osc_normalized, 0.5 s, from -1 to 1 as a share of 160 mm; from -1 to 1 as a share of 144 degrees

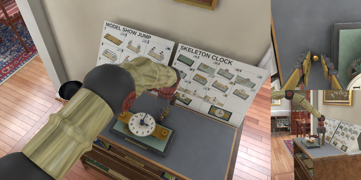R 757 -109 36, 1 0 -100, -100 2 -1, 29. Base. Camera 200 -225 895, 58 27 -77, 44 -90 1

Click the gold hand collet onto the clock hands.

[-0.001, -0.003, -0.004, 0.000, 0.000, 0.000, 0.89, 0.000, 0.000, 0.000]
